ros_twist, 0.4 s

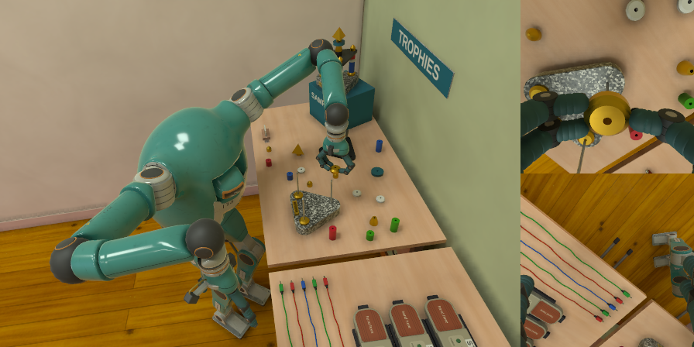R 432 -382 307, 0 1 -100, -99 14 0, 126, tips 0 -75 146, 12 74 147, -12 74 147. L 412 248 189, 0 1 -100, 100 -8 0, 30, tips 0 25 129, 12 -22 130, -12 -22 131. Base. Camera 791 -642 1056, -47 58 -66, 83 54 -11

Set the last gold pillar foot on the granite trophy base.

right_twist: {linear: {x: 0.000, y: 0.000, z: 0.000}, angular: {x: 0.00, y: 0.00, z: 0.00}}
right_gripper: {position: 0.126}
right_thumb: {thumb_x: 0.000, thumb_y: 0.000, thumb_z: 0.000}
right_index: {index_x: 0.000, index_y: 0.000, index_z: 0.000}
right_middle: {middle_x: 0.000, middle_y: 0.000, middle_z: 0.000}
left_twist: {linear: {x: -0.015, y: -0.086, z: 0.000}, angular: {x: 0.00, y: 0.00, z: 0.00}}
left_gripper: {position: 0.015}
left_thumb: {thumb_x: 0.000, thumb_y: 0.000, thumb_z: 0.000}
left_index: {index_x: 0.000, index_y: 0.000, index_z: 0.000}
left_middle: {middle_x: 0.000, middle_y: 0.000, middle_z: 0.000}
cmd_vel: {linear: {x: 0.000, y: 0.000}, angular: {z: 0.000}}
